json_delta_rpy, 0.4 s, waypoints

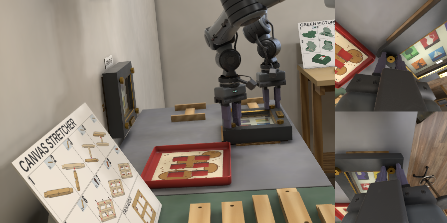R 254 -249 947, 0 0 -100, -99 -17 0, 29. L 405 -26 948, 0 0 -100, -79 -62 0, 29. Base. Camera 431 1523 1349, 11 -97 -22, -99 -9 -10

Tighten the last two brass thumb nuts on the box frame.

{"right": {"position": {"x": 0.5, "y": 0.0, "z": 0.8}, "rotation": {"roll": 0.0, "pitch": -0.1, "yaw": 40.8}, "grip": 0.00}, "left": {"position": {"x": 0.2, "y": -0.3, "z": 0.4}, "rotation": {"roll": 0.0, "pitch": 0.0, "yaw": 40.7}, "grip": 0.00}}
